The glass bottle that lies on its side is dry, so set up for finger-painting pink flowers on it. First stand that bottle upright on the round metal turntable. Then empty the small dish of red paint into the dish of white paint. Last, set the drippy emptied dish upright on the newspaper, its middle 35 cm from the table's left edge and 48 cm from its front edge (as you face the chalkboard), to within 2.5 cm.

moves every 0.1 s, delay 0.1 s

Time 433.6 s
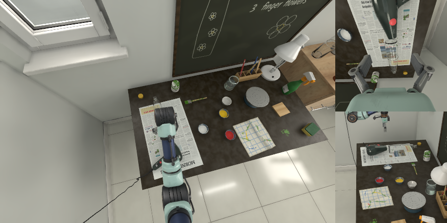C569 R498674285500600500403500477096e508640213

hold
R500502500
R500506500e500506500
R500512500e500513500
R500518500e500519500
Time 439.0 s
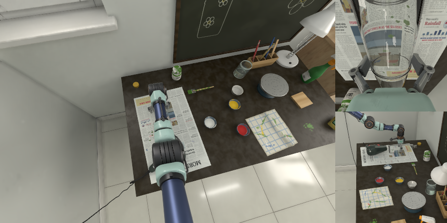C569 R488691323500600500404500471096e500614250

hold
R500501500500500500460
R500500500500500500460
R500500500500500500460
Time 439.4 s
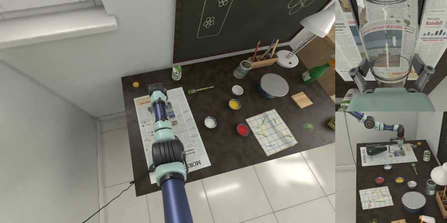C569 R488691323500600500404500471096e501614250

R500500500500500500460
R500500500500500500490
R500500500500500500490
R500501500500500500490
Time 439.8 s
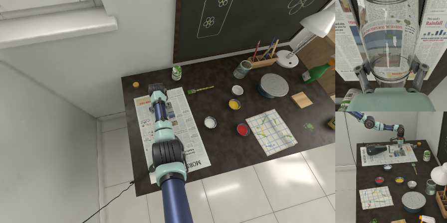C569 R488691323500600500404500471085e501614250

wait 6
R500497500
R500493500501500500500
R500485501503500501500
R499477502505500501500
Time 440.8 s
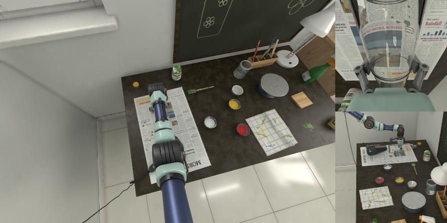C569 R488690323500600500404500471085e501615249

R500467502509500503500
R500462502513500504500
R503462502515502504500
R504466503516504504500
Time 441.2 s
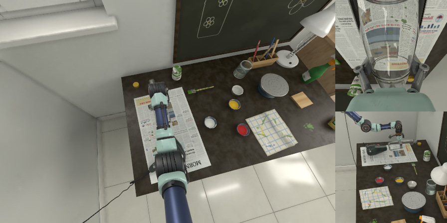C569 R488678323496599513404500471085e503624240

R508474504516506504500
R513481505516508504500
R517487505515511503500
R519491506514513502500
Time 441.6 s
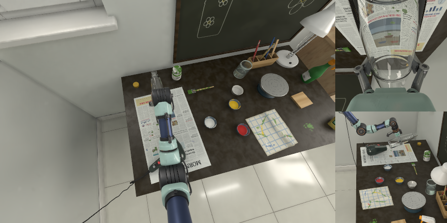C569 R491667324492593537402500479085e506632230

R519493506514513501500
R520493506515513501500
R520493505514513500500
R520493505514513499500
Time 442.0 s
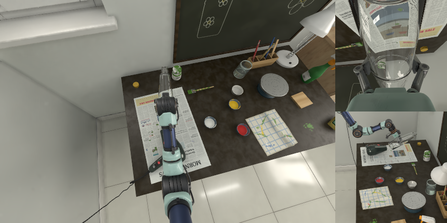C569 R499664327499583556400500498085e508636221

R520492506514513498500
R521492506515513498500
R524492506515513497500
R529492506514513496500
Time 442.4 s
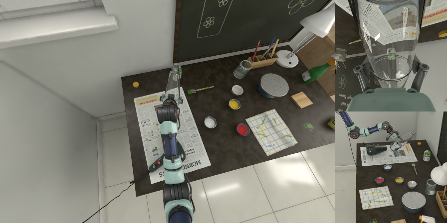C569 R508661329512569571402500517085e509639214

R536490507514513495500
R542490508513513495500
R549489509513514494500
R552488510513514494500
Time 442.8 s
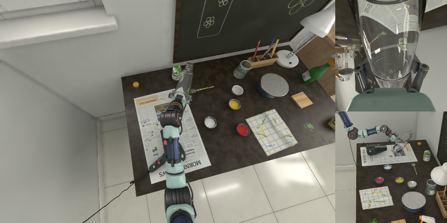C569 R523658332530552580407500536085e510641210

R554488510513513493500
R555488510512513492500
R555488509511514492500
R553488509511514492500
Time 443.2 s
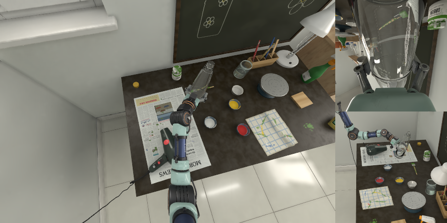C569 R545653336550533580415500553085e513640213

R554488509511514491500
R552488509510513491500
R547489508509512491500
R542491507507511492500
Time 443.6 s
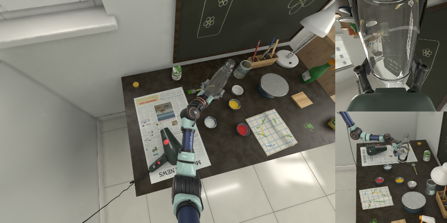C569 R567648339567513573427500568085e517636222

R530493505505508494500
R519495504503505496500
R509497502
R504498501
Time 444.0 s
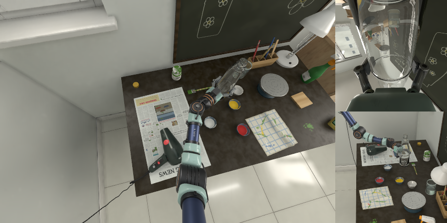C569 R580646341576500565435500576085e521631230

hold
hold
hold
B500495500
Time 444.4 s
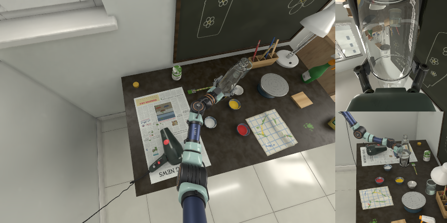C569 R581646342576500565435500576085e522631231

B500486500
B500475500
B500466500
B501457499
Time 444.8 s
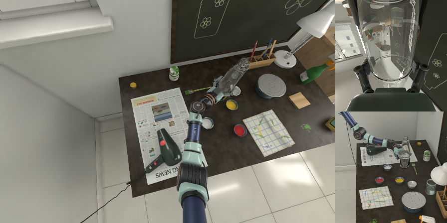C569 R581646342576500564436500576085e520631230

B501449499
B501443500
B500438500
B500433499
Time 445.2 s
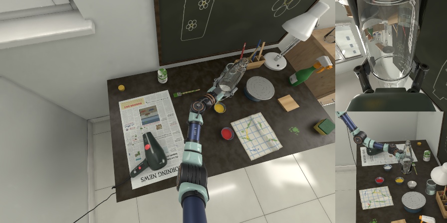C569 R581646342576500565435500576085e519631230

B501429499
B501429500
B501429500
B500432499
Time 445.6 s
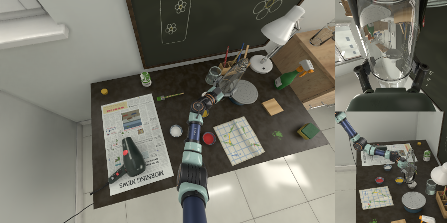C568 R581645342576500565435500576085e518631230

B500435499
B501440500
B501446500
R499499501 B501453500
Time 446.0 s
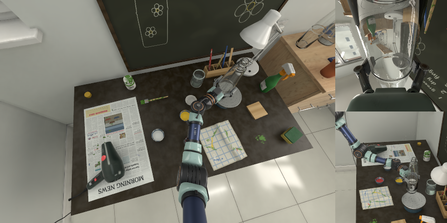C569 R581646342576500565435500576085e519631230

B500460499
B500470499
B500481500
B500491500
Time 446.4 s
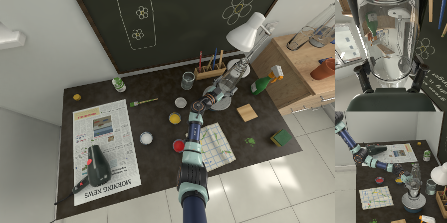C569 R581645342576500565435500576085e521631230

hold
hold
hold
hold
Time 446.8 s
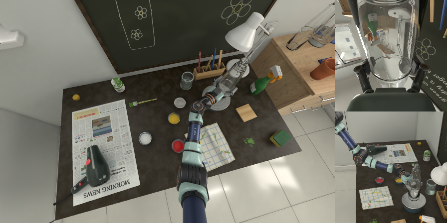C569 R581646342576500565435500576085e522631231

R500501501
R500504502
R499507502
R499509503
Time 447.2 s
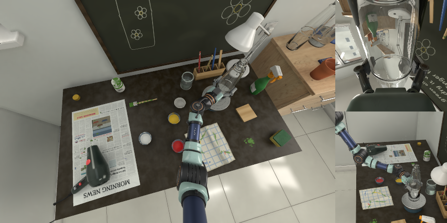C569 R581647342576500565435500576085e522630231

R499510502
R500509502
R500508501
R500506501
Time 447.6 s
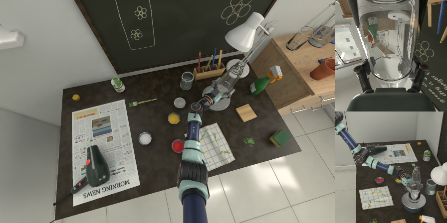C569 R581651343576500564436500576085e522629233

R500505500
R500506499
hold
hold
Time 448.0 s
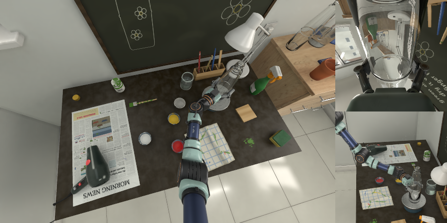C568 R581651343576499564436500576085e522628234

R500507498500500501511
hold
hold
hold
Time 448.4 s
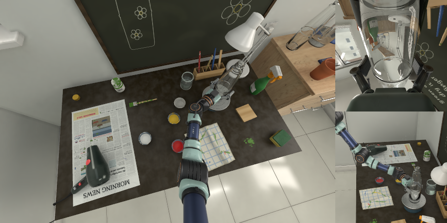C569 R581653343576500564436500576096e522628234

R499500500
R496499497
R492498494
R487497488
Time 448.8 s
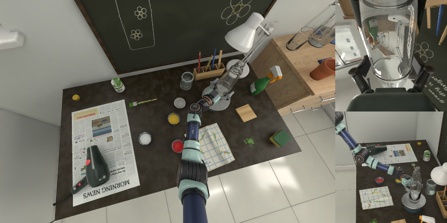C569 R580652342576500564436500576096e522629233

R481497483499499500500
R474499477498499502500
R469502473497500503500
R465507470495499506500
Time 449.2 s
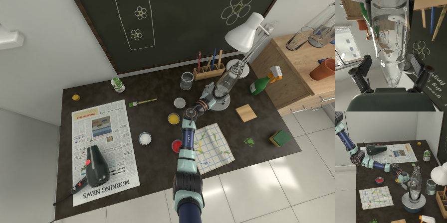C569 R571652334576503565435500576096e518635223

R463512468493498508500
R463516467491498510500
R462518467490498511500
R461519466490498511500
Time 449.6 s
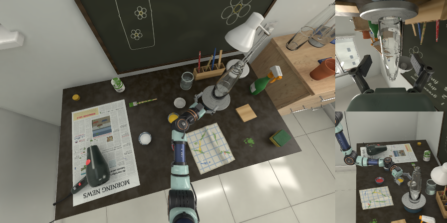C569 R555657321573520566433500574096e513641208

R462519464489498511500
R465519463489498511500
R467519462489498512500
R469520458488498512500
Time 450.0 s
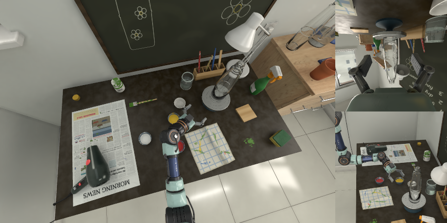C568 R539665305565541564430500572096e511644194

R472520457487498512500
R475519456487498512500
R476519455488498512500
R477519454488498511500
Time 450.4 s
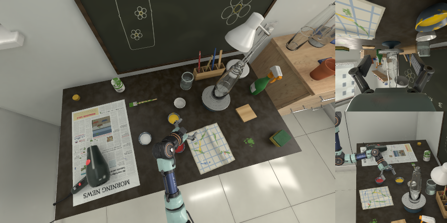C568 R527672287554562557427500569096e512645181

R479517458489499510500
R482514466491499508500
R487511474493500506500
R492507484
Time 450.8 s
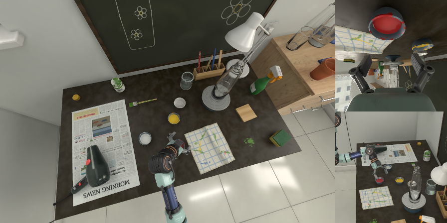C569 R519678271544575549426500567096e516644170

R496504492498500501500
R498502497
hold
hold
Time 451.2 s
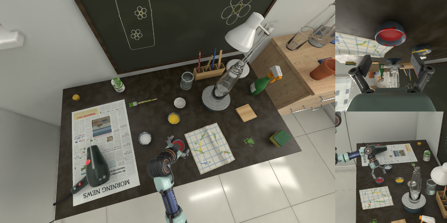C569 R517680267543577547426500567096e517643168

hold
R500503500
R500507499
R500512499
R500517499
R500520499500501501500
